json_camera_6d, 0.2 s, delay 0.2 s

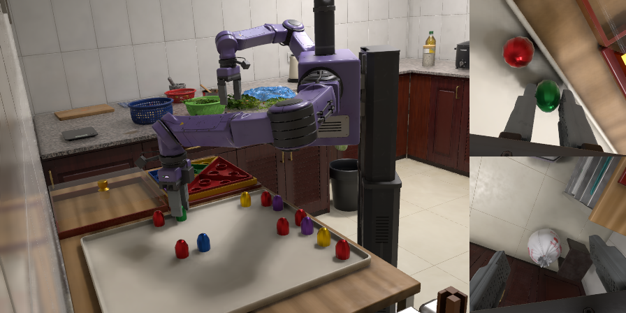R -15 -222 1674, 8 95 31, -51 30 -81, 94. L -143 136 1131, 8 95 31, 33 -32 89, 29. Base. Camera 502, -8 -95 -31
{"right": {"position": [-0.015, -0.222, 1.674], "rotation": [0.858, 0.092, -0.505, -0.508, 0.302, -0.807], "gripper": 0.094}, "left": {"position": [-0.143, 0.136, 1.131], "rotation": [-0.941, -0.031, 0.338, 0.330, -0.320, 0.888], "gripper": 0.029}, "base": [0.000, 0.000, 0.000]}

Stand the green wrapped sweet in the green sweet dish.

{"right": {"position": [-0.015, -0.222, 1.674], "rotation": [0.858, 0.092, -0.505, -0.508, 0.302, -0.807], "gripper": 0.094}, "left": {"position": [-0.143, 0.122, 1.135], "rotation": [-0.941, -0.031, 0.338, 0.330, -0.319, 0.888], "gripper": 0.025}, "base": [0.000, 0.000, 0.000]}
